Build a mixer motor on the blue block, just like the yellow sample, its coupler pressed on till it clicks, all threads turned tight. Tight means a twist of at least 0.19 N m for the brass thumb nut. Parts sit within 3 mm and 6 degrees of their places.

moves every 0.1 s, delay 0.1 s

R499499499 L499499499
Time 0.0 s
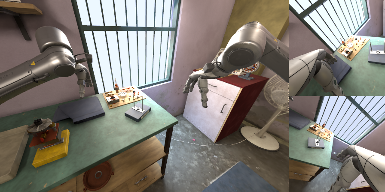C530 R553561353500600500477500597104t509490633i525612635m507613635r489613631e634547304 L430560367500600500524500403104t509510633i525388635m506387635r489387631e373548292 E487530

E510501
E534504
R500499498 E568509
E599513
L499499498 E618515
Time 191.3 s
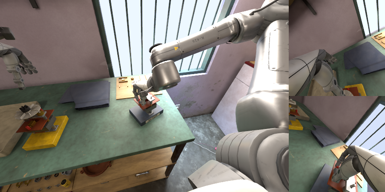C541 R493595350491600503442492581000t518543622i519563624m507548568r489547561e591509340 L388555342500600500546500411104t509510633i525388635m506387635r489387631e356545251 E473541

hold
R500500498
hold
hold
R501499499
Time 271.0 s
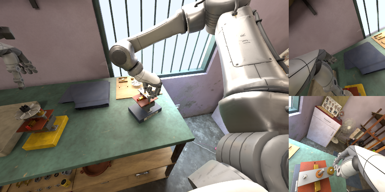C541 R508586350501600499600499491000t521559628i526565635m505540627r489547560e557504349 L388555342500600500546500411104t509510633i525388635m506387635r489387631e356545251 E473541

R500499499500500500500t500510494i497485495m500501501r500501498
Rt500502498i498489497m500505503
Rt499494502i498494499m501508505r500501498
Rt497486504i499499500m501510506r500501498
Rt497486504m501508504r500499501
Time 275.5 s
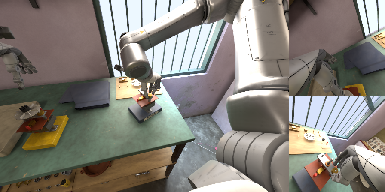C541 R505585354502600502550498586025t515530634i526571636m507571635r489543571e565496342 L388555341500600500546500411104t509510633i525388635m506387635r489387631e357545251 E473541

R502499499501460501500
R502499499501475501500
R501499499500491500500
hold
hold
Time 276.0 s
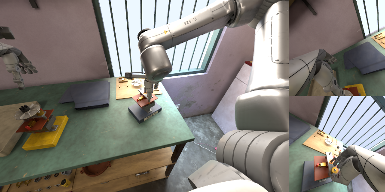C541 R505585353501600502506498600025t515530634i526571636m507571635r489543571e581499339 L388555342500600500546500411104t509510633i525388635m506387635r489387631e356545251 E473541

R501501498500502501500t500502500i500497500m500499500
R502501497500503501500t501505500i500494500m500496500
R501501497500508500500t501505500i500494500
R500500499500516500500t501505500i500494500m500496500
R499500499500529500500t500499499i500499499m500496500
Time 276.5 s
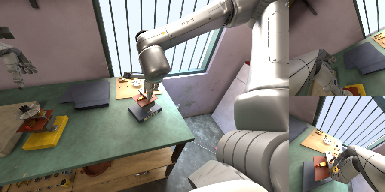C541 R506585353500600502515498599018t516533635i526567636m507568635r489543571e580498339 L388555342500600500546500411104t509510633i525388635m506387635r489387631e356545251 E473541

R499500499500541500500t500502499i499497499m500498500
R499500499500547500500t501509498i499495498m500499499r500500499e455501513
R499500499500548499500t502516496i498492498m500496498r500500497
R500499499500548499500t502519494i498490497m500492496e467506510
R500499500500548500500t502518494r500500497
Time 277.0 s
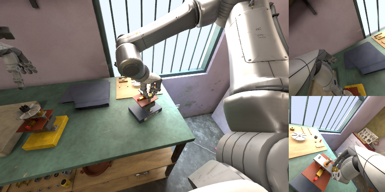C541 R506585353502600502585498553015t516535634i526566636m507567635r489543569e559499346 L388555341500600500546500411104t509510633i525388635m506387635r489387631e357545251 E473541

R501500500500548500500t501517495r500500497
R501499500499548500500t501516495r500500497e490512507
R501499500499548500500t501517495r500500497
R501499500500545500500t501517495r500501497
R501499500500528500500t501517495m499492497r500501497
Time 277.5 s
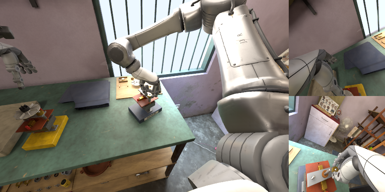C541 R505585353502600500595498469015t516535634i526565636m507567635r489543564e555504349 L388555341500600500546500411104t509510633i525388635m506387635r489387631e357544251 E473541

Rt501517495r500501497
R500499499500501501500t501517495r500501498
Rt501517495
Rt501513496i499493498m500494498r500501499
R500499499500499500500t500504499i500497499m500498499r500499500
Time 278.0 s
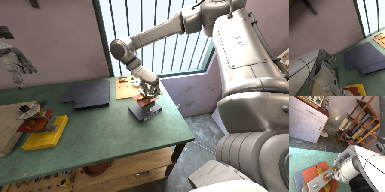C541 R505585353502600499592498461015t516535634i526565636m506567635r489545561e556505349 L388555341500600500546500411104t509510633i525388635m506387635r489387631e357544251 E473541

R500499499500498500500t500499500i500501500m500500499r500499501
R500499499500492500500m500501500
R501498499500484500500t500499500e494494498
R501498498500470500500t500499500i499500500m500501500
R500498498500458500500t500497500i500503500m500503500
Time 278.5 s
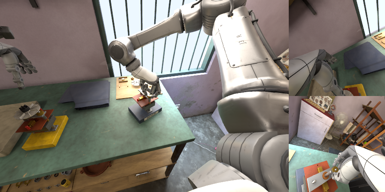C541 R505585353502600499597498477019t516533635i526567636m506569635r489544562e555504349 L388555341500600500546500411104t509510633i525388635m506387635r489387631e357545251 E473541

R500499498501453500500t500497500m500503500
R501499498501452500500m500502500e507489493
R502499498500452500500i500502500m500499500r500499504
R502498498500452500500i499501500m500499500r500499506
R502499499501452500500r500499506e529495491
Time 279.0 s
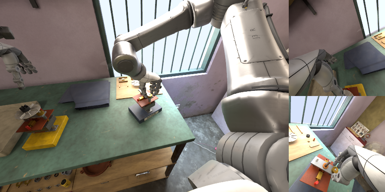C541 R506585353501600501574498567024t515530635i526571636m506571635r489543566e562499345 L388555341500600500546500411104t509510633i525388635m506387635r489387631e357545251 E473541

R501499499501452500500r500500505
R501499498500452500500
R502499498500455501500
R502499499501472501500r500500501e533505490
R502499499501490501500
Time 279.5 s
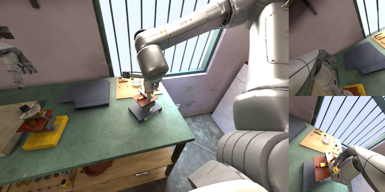C541 R506585353501600502507497600024t515530635i525571636m506571635r489543571e581500339 L388555342500600500546500411104t509510633i525388635m506387635r489387631e356545251 E473541

R499499499
Ri500499499
hold
hold
R502499499
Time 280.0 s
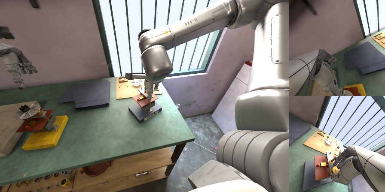C541 R506585353500600503505497600024t515530635i525570635m506571635r489543571e582499339 L388555342500600500546500411104t509510633i525388635m506387635r489387631e357545251 E473541

hold
hold
hold
R500500499500501500500t501504500i500498500m500497500
R501501499500503500500t501506500i500496500m500495500
R501501499500508500500m500495500
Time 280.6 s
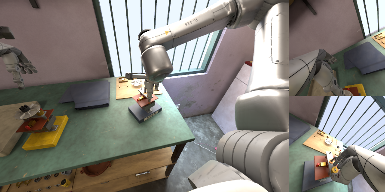C541 R506585353500600503507497600021t515532635i525569635m506569635r489543571e583499339 L388555342500600500546500411104t509510633i525388635m506387635r489387631e357545251 E473541

R500500499500515500500t500501500i500496500m500495500
R499500499500529500500t501507498i500498499m500498499
R499500499500541500500t501514496i499496499m500497498r500500497e454496513
R499500499500547500500t502519494i499494498m500494497
R499499500500548499500t502518494m500494497r500500497
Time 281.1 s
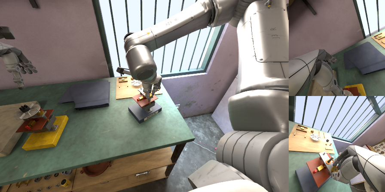C541 R506585353500600502553498585016t516534634i525567635m506565635r489543569e570498343 L388555342500600500546500411104t509510633i525388635m506387635r489387631e357545251 E473541

R500499501499549499500t502518494i499492497m500493497r500500497e467507510
R500499501500549500500t502518494r500500497
R500499501500549500500t502518494r500500497
R501499501500548500500t502518494r500501497e490511508
R501499501500548500500t502518494r500501497
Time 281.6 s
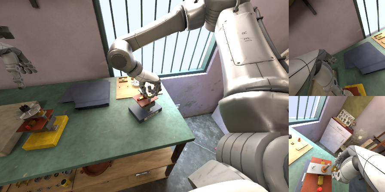C541 R506585353502600500599498512014t516535634i526567635m507565635r489543565e556502348 L388555342500600500546500411104t509510633i525388635m506387635r489387631e357544251 E473541

R501499501500545500500t502518494r500501497
R502499501500529501500t502518494r500501498
R502499501500511501500t502517494
Rt502517494r500502499
Rt502518494
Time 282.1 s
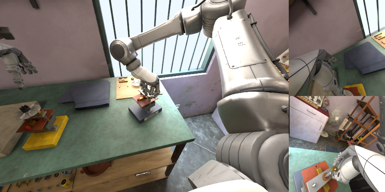C541 R505586353502600500592498461014t516535634i526567635m507565635r489545561e556506350 L388555341500600500546500411104t509510633i525388635m506387635r489387631e357545251 E473541

R501499499t502518495
Rt502517495
Rt502517494
Rt502517494
R501499499t502518494
Rt502517494
Rt502517494
Rt502517495
Rt501517495
Rt501508498i499496499m500497499
R502499500500499500500t500500499i500501500m500501500
R502498501500495500500t500499500
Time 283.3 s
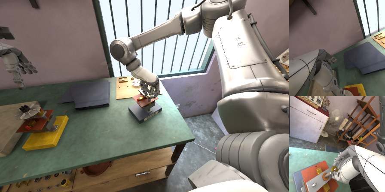C541 R505586353502600500592498461015t516535634i526567635m507565635r489546560e556506350 L388555341500600500546500411104t509510633i525388635m506387635r489387631e357545251 E473541

R501498500500488500500i500501500m500501500
R501498499500476500500t500501500i500501500m500501500e493493497
R500498499500463500500t500499500i500502500m500501500e490482491
R500498498501454500500m500502499
R501498497501452500500t500499499e502485491
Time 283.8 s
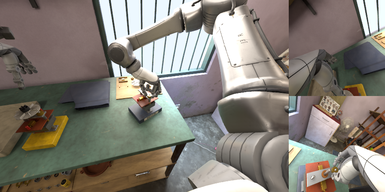C541 R505585353502600499600498495020t516533635i526569635m507568635r489546560e555502347 L388555341500600500546500411104t509510633i525388635m506387635r489387631e357545251 E473541

R502499498501452500500i500499500
R502499499500452500500t500499500i500499500m500501500r500499503
R501499499500452500500i500500501m500501501r500499506e525495492
R501499499501452500500m500501501r500499506
R501499498501452500500i500501500r500499506
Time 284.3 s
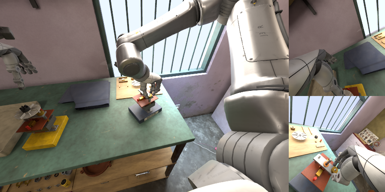C541 R506585353501600501560498580023t515531634i526570636m507570635r489545565e567496342 L388555341500600500546500411104t509510633i525388635m506387635r489387631e357545251 E473541

R502499498500453500500r500498505
R502499499500465501500
R502499499500484501500
R501499499500496501500r500500501
R499499499
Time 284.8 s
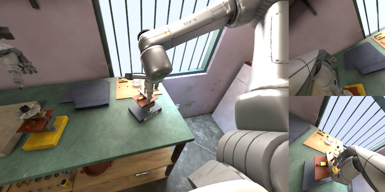C541 R506585353501600502505498600023t515531634i526570635m507570635r489543571e582499338 L388555342500600500546500411104t509510633i525388635m506387635r489387631e356545251 E473541

hold
hold
R500500499500501500500t500502500i500499500m500498500
R499501499500503500500t501505500i500496500m500495500
R499501500500509500500m500495500
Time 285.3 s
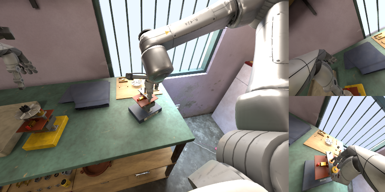C541 R506585353500600502505498600023t515531634i526570635m507570635r489543571e582499339 L388555342500600500546500411104t509510633i525388635m506387635r489387631e356545251 E473541

R499500500500516500500t501504500i500496500m500498500
R499499499500529500500t500501499i499500500
R499499499500541500500t501508497i499498499m500496498r500500499
R499500499500547500500t501514496i499495498m500493497r500500497e455500513
R499500499500549500500t502518495i499492498m500491496
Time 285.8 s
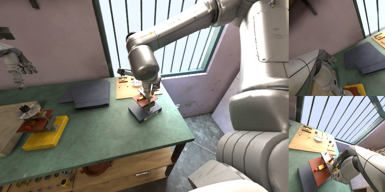C541 R505586353500600502553498585017t516534634i525567635m507567636r489543571e565498344 L388555342500600500546500411104t509510633i525388635m506387635r489387631e357545251 E473541

R500499499500549499500t501517495r500500497
R500499500500549499500t501516495m499491496r500500497e475509509
R500500500500549500500t501515495r500500497
R501499500500548500500t501515495r500500497
R501499500499548500500t501515495i498492497r500501497e497512507
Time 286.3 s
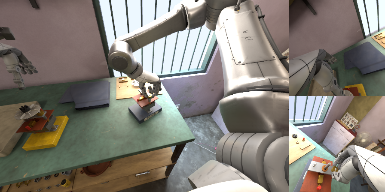C541 R505586353502600501598498520015t516536634i526567635m506567635r489544566e555501347 L388556341500600500546500411104t509510633i525388635m506387635r489387631e357545251 E473541

R501500500499545500500t501515495r500501497
R501499500500529500500t501515495r500501497
Rt501515495
Rt501516495m500492497r500501498
Rt501516495
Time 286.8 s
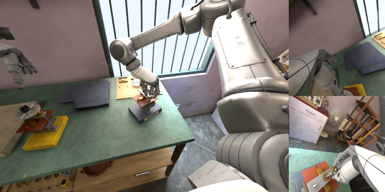C541 R505586353502600499592498460015t516535634i525566635m506566635r489545561e556505350 L388555341500600500546500411104t509510633i525388635m506387635r489387631e357545251 E473541

Rt500512497i499494499m500494498
Rt500504499i500498499m500498499r500500501
R501499499500498501500t500499500i500500499m500500499r500499501
R501498499500492500500i500501500m500501500
R500498499500484500500t500499500
R500498498500471500500i500501500m500501500
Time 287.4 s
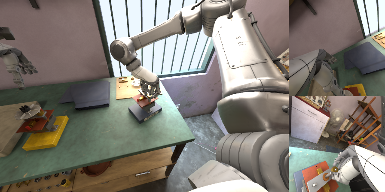C541 R505586353502600499594498465018t516533634i526568635m506567635r489545561e556505349 L388556341500600500546500411104t509510633i525388635m506387635r489387631e357545251 E473541

R500499498500460500500t500499500i500502500m500502500e496490495
R501499498501455500500t500499500
R501499498501454500500
R501499498500454500500t500499500r500499503
R501499499500454500500t500499500r500499506e517492492
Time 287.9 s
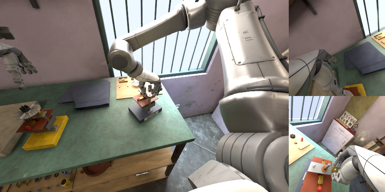C541 R505585353502600501591498542022t516532634i526570635m506570635r489545561e559500346 L388555341500600500546500411104t509510633i525388635m506387635r489387631e357545251 E473541

R501498499501454500500t500499500r500499506
R501498498501454500500t500499500r500500506
R502499498500454500500r500500504
R502499499500457500500e543504488
R502499499501473501500
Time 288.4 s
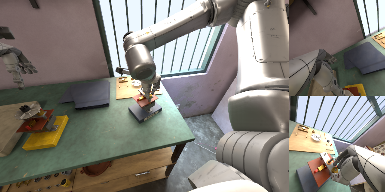C541 R505585353501600502528498596023t515531634i526570635m506570635r489543570e577499341 L388555341500600500546500411104t509510633i525388635m506387635r489387631e357545251 E473541

Rr500500501
hold
R499500499
hold
hold
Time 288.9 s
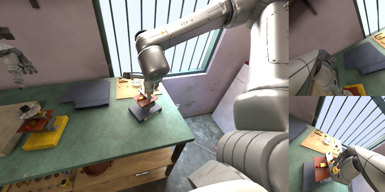C541 R505585353500600503513497599023t515531634i526570635m506570635r489543571e580499340 L388556342500600500546500411104t509510633i525388635m506387635r489387631e357545251 E473541

R501500498t500503500i500497500m501496500
R500501499500501500500t501505500i500495500m501495500
R500501499i500495500m500495500
R500500499500501500500t500499500i500495500m500500499
R500500499500503500500t501507498i499497499m500496498
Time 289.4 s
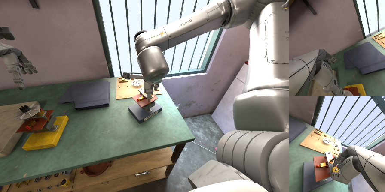C541 R505585353500600503514497599017t516533635i526566636m507567636r489543571e579499340 L388555342500600500546500411104t509510633i525388635m506387635r489387631e357545251 E473541

R500500499500506500500t502521493i498491496m499489495r500500497
R500500498500512500500t504532487i497486494m499484493
R500499499500519500500t503531487r500500497
R500499499500522500500t502524491i498489496m500487495r500500497
R500499499500523500500t502527489i498487495m499486494r500500497
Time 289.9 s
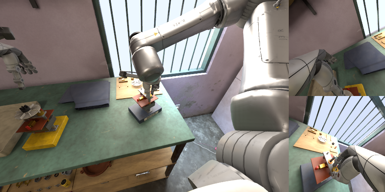C541 R505586353500600502535498594014t516536634i525565635m507566635r489543568e571499343 L388555342500600500546500411104t509510633i525388635m506387635r489387631e357545251 E473541

R500499499500523500500t503530487i498485494m499484492r500500497e477499506
R500499499500522500500t503533485i497483494m499482492r500501497
R500499499500522500500t503533485r500501497
R500499499500523500500t503533485m499482492r500501497
R501499499500523500500t503533485i497483493m499482491
